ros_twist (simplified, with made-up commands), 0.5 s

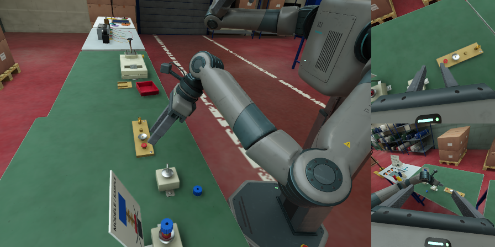R 468 -24 466, 47 71 -53, 66 -68 -33, 128. L 698 229 112, 53 1 -85, 0 -100 -1, 46. Camera 632 749 496, -5 -84 -54, -100 1 6

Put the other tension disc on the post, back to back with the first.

right_twist: {linear: {x: 0.000, y: -0.002, z: 0.000}, angular: {x: 0.00, y: 0.00, z: 0.00}}
right_gripper: {position: 0.128}
left_twist: {linear: {x: 0.084, y: -0.159, z: -0.055}, angular: {x: 0.00, y: 0.00, z: -0.23}}
left_gripper: {position: 0.046}
